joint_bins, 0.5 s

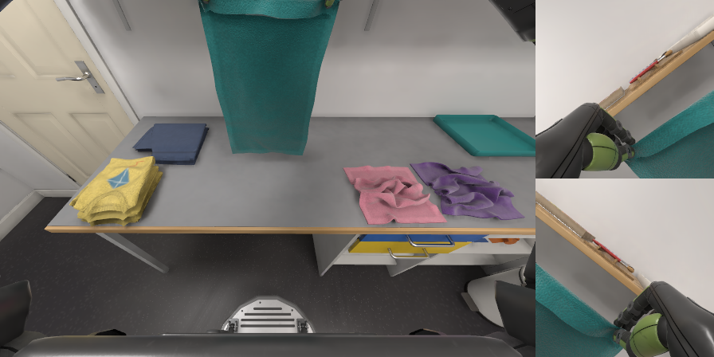R joints 118 33 -78 85 58 -69 50, 623 -126 1318, 58 6 -81, 81 8 58, 1, tips 15 35 124, 22 51 126, 5 51 127, -13 47 122, -27 49 110. L joints 124 34 -86 84 63 -65 52, 623 127 1321, 58 -7 -81, -81 8 -58, 0, tips 15 -43 125, 22 -56 127, 1 -52 127, -13 -47 121, -28 -49 109. Torso joints 379. Base. Head 0 49. Camera 102 0 1345, 66 0 -75, 0 -100 0

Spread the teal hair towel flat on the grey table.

140 146 141 173 158 88 138 0 128 128 128 128 128 128 128 128 128 128 128 128 128 128 128 143 147 139 174 155 89 139 0 128 128 128 128 128 128 128 128 128 128 128 128 128 128 128 128 128 128 128 128 128
